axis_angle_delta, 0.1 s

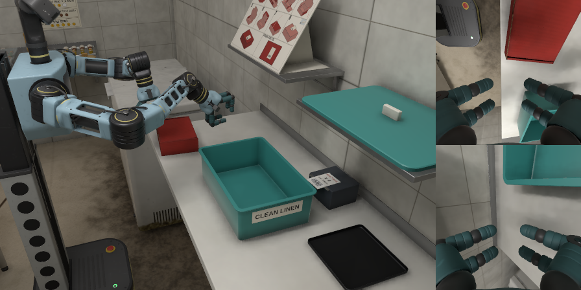R 663 -192 1039, 74 5 -67, -67 -5 -74, 30, tips 19 -23 109, 19 23 109, -19 23 109, -19 -23 109. L 406 -86 1020, 14 -21 -97, 99 4 14, 41, tips 18 29 113, 19 -28 113, -19 -29 113, -19 29 113. Base. Camera 220 -1356 1602, 28 83 -48, 94 -33 -1

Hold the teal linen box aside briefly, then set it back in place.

right position: 0.1 -0.3 -0.1; rotation: 0.94 0.28 0.18 0.2; gripper: 3.0; thumb: 0.0 0.0 0.0; index: 0.0 0.0 -0.1; ring: 0.0 0.0 0.0
left position: 0.1 -0.2 -0.1; rotation: 0.98 0.18 0.07 0.2; gripper: 4.1; thumb: 0.0 0.0 0.0; index: 0.0 0.0 0.0; middle: 0.0 0.0 0.0; ring: 0.0 0.0 0.0
base: 1.1 -3.5 0.1
